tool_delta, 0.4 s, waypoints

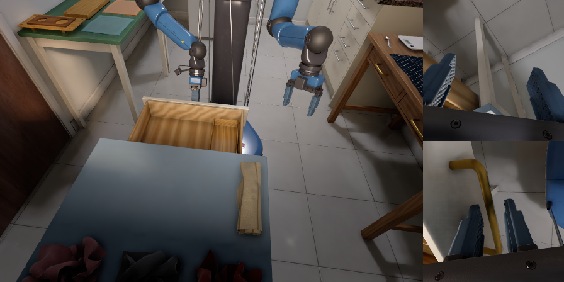R -55 684 808, -5 90 -43, 11 44 89, 28. L 323 530 617, -3 97 -25, 66 -17 -73, 88. Base. Camera 727, 2 76 65, 100 -3 0

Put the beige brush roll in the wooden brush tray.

R519494465486500500492 L444497511504506476500 B500500500
